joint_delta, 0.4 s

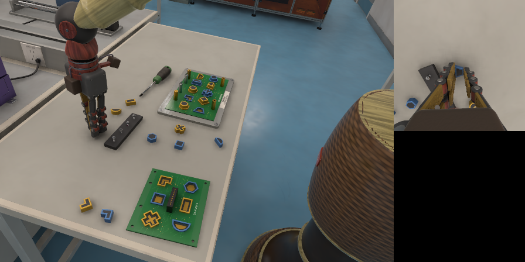R joints -18 61 16 48 0 55 -60, 788 240 28, 0 0 -100, 98 -21 0, 18. Torso joints 261. Camera 335 660 531, 27 -71 -65, -90 -43 11

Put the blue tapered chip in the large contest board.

R526367554625499455605491
